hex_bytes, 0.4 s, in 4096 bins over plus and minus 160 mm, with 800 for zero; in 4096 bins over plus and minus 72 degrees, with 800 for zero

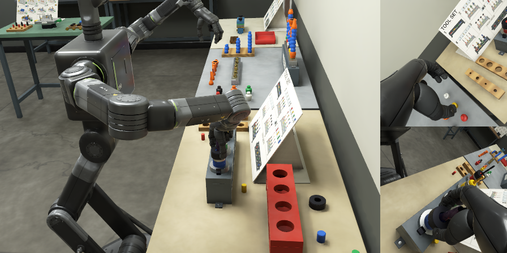R 48 665 1100, -1 100 -2, -26 1 97, 42, tips 15 18 125, 24 75 125, 7 76 125, -10 40 61, -21 40 55. L 51 490 1757, 0 100 0, -88 0 47, 57, tips 15 -11 124, 24 -83 126, 6 -83 125, -10 -40 66, -22 -40 59. Base. Camera 832, -3 46 89, 100 7 0

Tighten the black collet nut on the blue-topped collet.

7FB7FF8037FF806C65B727F77AB81E80881E80B7FC8288178018067DA7F48027DF80580C7FC800800800684800800800800800800800800800800800800800800800800800800
